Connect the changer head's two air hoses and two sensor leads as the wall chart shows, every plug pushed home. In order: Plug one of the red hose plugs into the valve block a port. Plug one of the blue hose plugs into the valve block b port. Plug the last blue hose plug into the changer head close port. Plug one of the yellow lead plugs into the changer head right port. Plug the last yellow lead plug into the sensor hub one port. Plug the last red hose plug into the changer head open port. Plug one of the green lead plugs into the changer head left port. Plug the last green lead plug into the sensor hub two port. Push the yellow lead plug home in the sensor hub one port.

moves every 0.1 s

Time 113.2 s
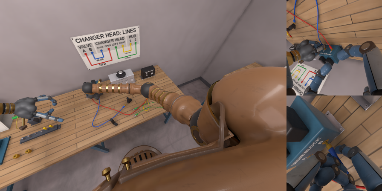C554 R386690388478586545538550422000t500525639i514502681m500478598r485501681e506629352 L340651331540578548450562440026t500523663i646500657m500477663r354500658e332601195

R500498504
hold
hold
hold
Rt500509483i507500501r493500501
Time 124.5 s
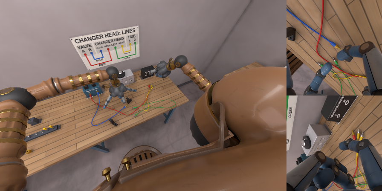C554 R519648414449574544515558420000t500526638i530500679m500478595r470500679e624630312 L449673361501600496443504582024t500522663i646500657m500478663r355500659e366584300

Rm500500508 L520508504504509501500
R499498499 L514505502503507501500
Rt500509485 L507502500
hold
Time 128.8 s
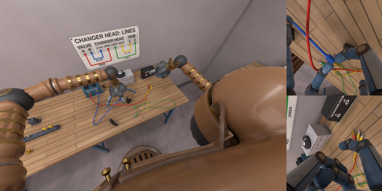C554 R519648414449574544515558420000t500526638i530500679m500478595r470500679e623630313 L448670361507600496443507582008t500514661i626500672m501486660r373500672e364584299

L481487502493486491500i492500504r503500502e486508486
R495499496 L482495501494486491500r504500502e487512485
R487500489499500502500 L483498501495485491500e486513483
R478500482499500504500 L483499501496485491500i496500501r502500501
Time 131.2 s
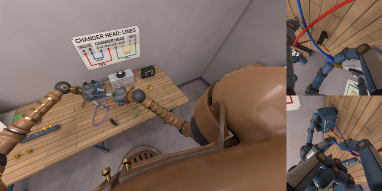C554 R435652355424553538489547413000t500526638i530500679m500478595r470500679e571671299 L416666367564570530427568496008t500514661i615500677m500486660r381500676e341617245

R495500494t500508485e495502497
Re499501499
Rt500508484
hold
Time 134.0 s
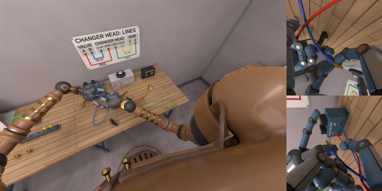C554 R418665361421535551480563425000t500527638i530500679m500478595r470500679e567673293 L417666367564571530427568496008t500513661i615500677m499486661r384500677e341617245

R499500501t500508485
Rt500508484
hold
hold
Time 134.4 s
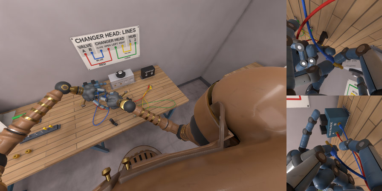C554 R418665362421535551480563425000t500527638i530500679m500478594r470500679e566673293 L417666367564570530427568496008t500513661i615500677m499486661r384500677e341617245

hold
hold
Rt500508485
Rt500508486i493500500r507500500
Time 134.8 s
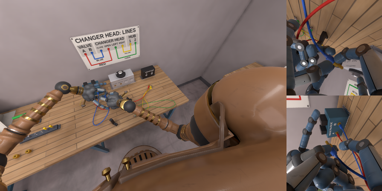C554 R418665362421535551480563425000t500527638i530500679m500478595r470500679e566673293 L417666367564570530427568496008t500513661i615500677m499486661r384500677e341617245

hold
Rt500508485i493500500r507500500
Rt500508484i493500500r507500500
Ri493500500r507500500 Lm500521483r501500500
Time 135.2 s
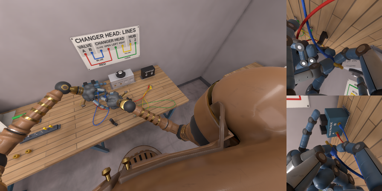C554 R418665362421535551480563425000t500527638i521500679m500478594r479500679e566673293 L417666367564570530427568496008t500513661i615500677m499486661r384500677e341617245

Ri493500500r507500500
Ri493500499r507500499
Ri492500498r508500498
Rt500508485i492500498r509500497
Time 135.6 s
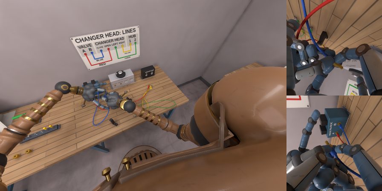C554 R418665362421535551480563425000t500527638i516500680m500478595r485500679e566673293 L417666367564570530427568496008t500513661i615500677m499486661r385500677e341617245

Rt500508486i492500498r509501497
Ri491499497r509501497
Rt500508485i490499496r510501496
hold
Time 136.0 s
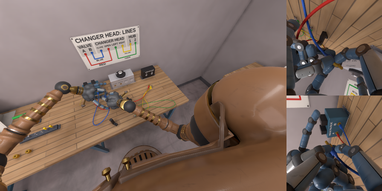C554 R418665362421535551480563425000t500527638i516500681m500478595r487500680e566673293 L416666367564570530427568496007t500513661i615500677m499486661r385500677e341617245

Rt500508483r510500495
Rt500508484i490500495
hold
hold
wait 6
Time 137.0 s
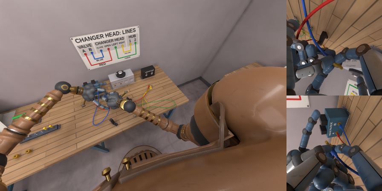C554 R418665362421535551480563425000t500527638i516500681m500478594r487500680e566673293 L416666367564570530427568496007t500513661i615500677m499486661r385500677e341617246

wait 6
Lt500486488
hold
hold
hold
hold
hold
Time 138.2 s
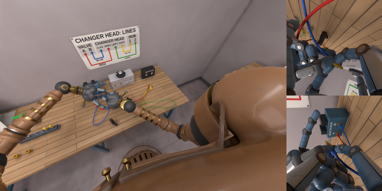C554 R418665362421535551480563425000t500527638i516500681m500478595r487500680e566673293 L416666367564570530427568496007t500513660i615500677m499486661r385500677e341617246

hold
Lm500522482
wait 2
Lt500488490m500519485
Lt500495496m500509494
Lt500501500m500501500
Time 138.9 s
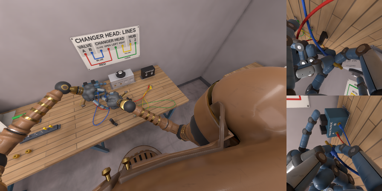C554 R418665362421535551480563425000t500527638i516500681m500478594r487500680e566673293 L417666367564570530427568496008t500514661i615500677m500486661r385500677e341617246

Lt500501500m500499500
Lt500501499m500498499
Lt500501499m500498499
L501500500t500504500i506500498m500496500r494500497
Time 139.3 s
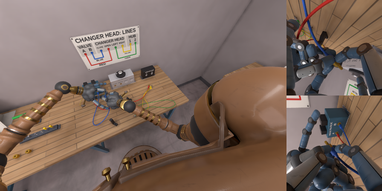C554 R418665362421535551480563425000t500527638i516500682m500478595r487500680e566673293 L417666367564570530427568496013t500516661i615500677m500484661r385500677e341617245

Lt500507501i518500491m500493501r483500491
Lt500506502i520500489m500495502r480500488
Li518500488r481500488
Li513500490r486500490
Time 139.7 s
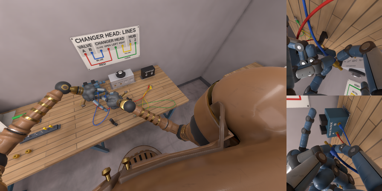C554 R418665362421535551480563425000t500527638i516500682m500478594r487500680e566673293 L417666367564570530427568496025t500523662i636500666m500478663r364500666e341617246

Li509500492r491500493
L501498499i506500495r495500496
L495492496r497500497
L486483492500499500500
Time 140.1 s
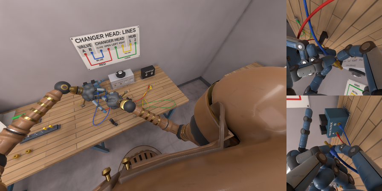C554 R418665362421535551480563425000t500527637i516500682m500478595r487500680e566673293 L415665366564570530427568496026t500523663i645500658m500478663r355500658e341617245

L477478487498495500500r499500498
L470478484496490501500r495500496e487485478
L470483484496487501500r495500496e487484475
R502499500 L473489486495485501500
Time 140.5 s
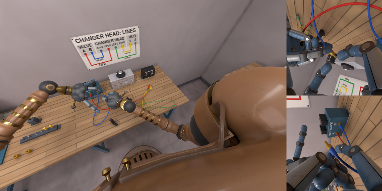C554 R418665362421535551480563425000t500527638i516500682m500478594r487500680e566673293 L403656360559572536428567483026t500523663i646500658m500478663r356500659e335611234

R503500505501500497500e494502498 L475492487494484500500r498500498
R505501511503500493500e489502500 L476493488494483500500
R507502518504500489500e484502503 L477494488494483500500
R509502522504500487500e478503504 L478494488494484499500
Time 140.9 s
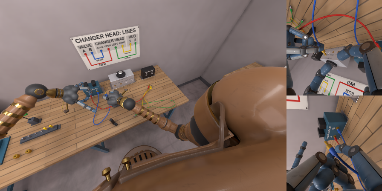C554 R419666367425541552487568428000t500527637i516500682m500478594r487500680e563674294 L391653355548576543436564459026t500523663i646500658m500478663r354500657e332606224

R509502520503500487500e476503502 L482495490495487499500
R508501517502500488500e473504495 L487496492497491499500
R507501516502501489500e474503496 L490496494498492499500
R507503515502501489500e488497516 L492497494498493499500
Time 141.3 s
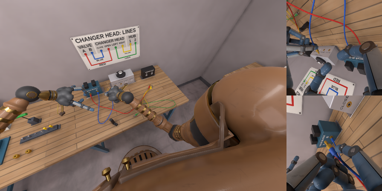C554 R423667376434552554500572430000t500527638i516500682m500478594r487500680e552675293 L384652352542578547445563445026t500523663i646500658m500478663r354500657e331604217

R508503516502501489500e500490535 L493497495498495500500
R508501519502501489500 L495498497498496500500
R508502521502502487500 L498498498499497500500
R508503523502502485500
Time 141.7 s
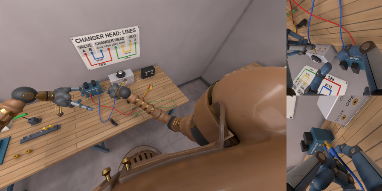C554 R426669384446562556513572432000t500527637i516500682m500478594r487500680e552670310 L381651350539579548450562440026t500523663i646500658m500478663r354500657e330603215

R508503524502502484500
R508506525502503483500
R507515525501503484500
R505524524500503487500
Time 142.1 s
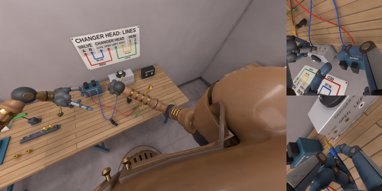C554 R429674395465572560528569433000t500527638i516501682m500478594r487500680e548661328 L381651350539579548450562440026t500523663i646500658m500478663r354500657e331603215

R503530518500502492500
R500531510
R500526504
R500520502
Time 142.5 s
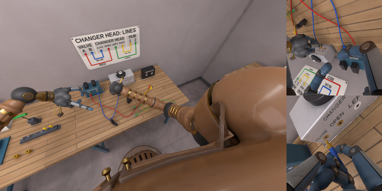C554 R430687401471574560532567433000t500527638i516501682m500478594r487500680e547660329 L381651350539579548450562440026t500523663i646500658m500478663r354500657e331603215

R500512500
hold
hold
hold
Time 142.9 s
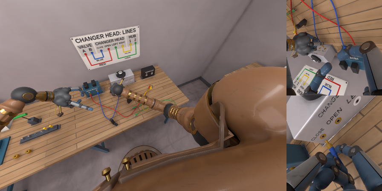C554 R429690402471574560532567433000t500527637i516501682m500478594r487500680e547660328 L381651350539579548450562440026t500523663i646500658m500478663r354500657e331603215

R500498503496499497500
R498497506491498495500
R497497506493498497500
R498498505
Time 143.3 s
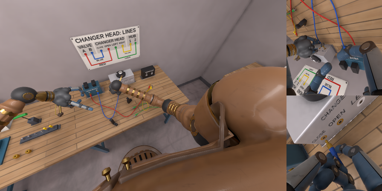C554 R428690404474580553536559428000t500527638i516501682m500478594r487500680e544656334 L381651350539579548450562440026t500523663i646500658m500478663r354500657e331603215

R500498504
R500498503
hold
hold
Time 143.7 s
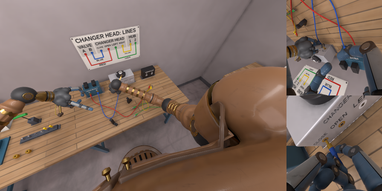C554 R427690405473580553536559428000t500527637i516501682m500478594r487500680e543655336 L381651350539579548450562440026t500523663i646500658m500478663r354500657e331603215

hold
hold
R500500501
R499500503
R499499503
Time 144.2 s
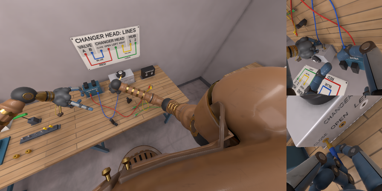C554 R427690406473580553536559428000t500527638i516501682m500477594r487500680e543655336 L381651350539579548450562440026t500523663i646500658m500478663r354500657e331603215

R500499503
R500499504
R499498505
R499497505
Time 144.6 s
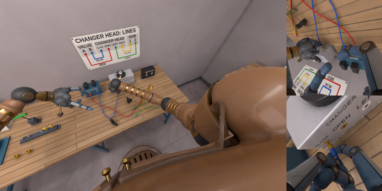C554 R426690407473581553536559428000t500527637i516503681m500478594r487501680e542654338 L381651350539579548450562440026t500523663i646500658m500478663r354500657e331603215

R499497505
R500498504
hold
hold
